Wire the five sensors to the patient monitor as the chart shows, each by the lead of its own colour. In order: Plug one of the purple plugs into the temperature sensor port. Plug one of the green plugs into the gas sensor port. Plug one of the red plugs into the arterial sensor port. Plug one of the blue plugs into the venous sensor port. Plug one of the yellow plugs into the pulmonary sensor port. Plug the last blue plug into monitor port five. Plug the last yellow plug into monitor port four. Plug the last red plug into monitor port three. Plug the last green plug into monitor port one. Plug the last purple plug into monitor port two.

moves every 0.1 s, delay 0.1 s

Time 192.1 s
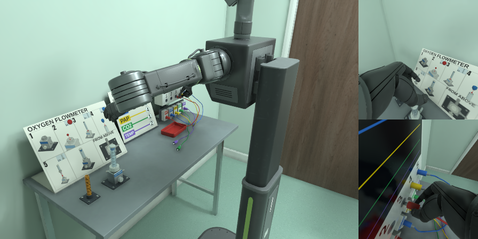C523 R502640672436577501553542574005t512528604i513551605m505538552r492536547l482535543e585584620 L431605502470577557589500546021t513484604i513437606m505464562r492466555l482467550e467551416

hold
hold
R499500500
R500500499
R501500498
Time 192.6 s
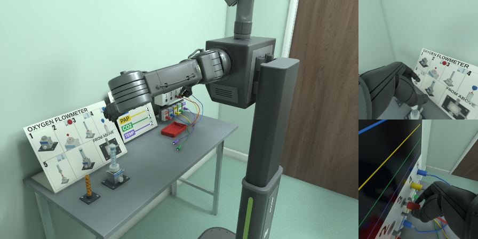C523 R502640672436577501553542574005t512528604i513551605m505538552r492536547l482535543e584584620 L431605502471577557589500546021t513484604i513437606m505464562r492466555l482467550e467551416

R503499497
R505499496
R506499496
R506499496
